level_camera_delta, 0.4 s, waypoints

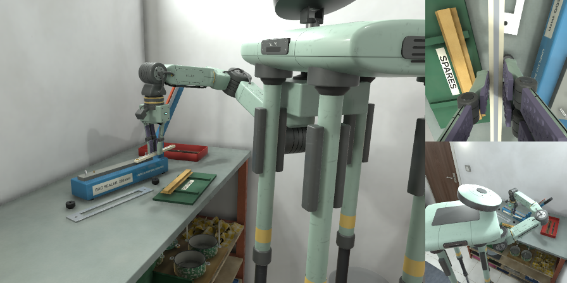R -184 303 1119, 1 100 0, -89 1 46, 13. Base. Camera 436, 0 24 97, 100 -1 0

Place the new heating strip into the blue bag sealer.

R407502511501514501497 B500500500
